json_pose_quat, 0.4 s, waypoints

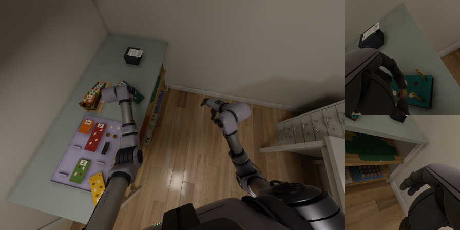R 410 -300 147, 0 0 -100, 99 15 0, 88, tips 15 -4 125, 25 98 125, 5 99 125, -11 40 66, -27 37 59. L 676 128 98, -1 0 -100, -93 36 1, 6, tips 14 -30 108, 22 -59 109, 5 -44 65, -12 -42 58, -28 -39 53. Base. Head -17 69. Camera 214 -17 784, 35 -11 -93, -29 -96 0
{"right": {"position": [0.410, -0.300, 0.147], "rotation": [0.000, -0.652, -0.758, 0.001], "gripper": 0.088, "thumb": [0.015, -0.004, 0.125], "index": [0.025, 0.098, 0.125], "middle": [0.005, 0.099, 0.125], "ring": [-0.011, 0.040, 0.066], "little": [-0.027, 0.037, 0.059]}, "left": {"position": [0.676, 0.128, 0.098], "rotation": [0.003, 0.564, -0.826, -0.003], "gripper": 0.006, "thumb": [0.014, -0.030, 0.108], "index": [0.022, -0.059, 0.109], "middle": [0.005, -0.044, 0.065], "ring": [-0.012, -0.042, 0.058], "little": [-0.028, -0.039, 0.053]}, "base": [0.000, 0.000, 0.000], "head": [-0.299, 1.201]}

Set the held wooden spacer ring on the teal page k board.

{"right": {"position": [0.410, -0.300, 0.146], "rotation": [0.001, -0.652, -0.759, 0.001], "index": [0.026, 0.098, 0.125]}, "left": {"position": [0.687, 0.123, 0.095], "rotation": [0.000, 0.564, -0.826, 0.000], "gripper": 0.000, "thumb": [0.015, -0.035, 0.107], "index": [0.022, -0.055, 0.107], "little": [-0.027, -0.040, 0.052]}, "head": [-0.296, 1.201]}
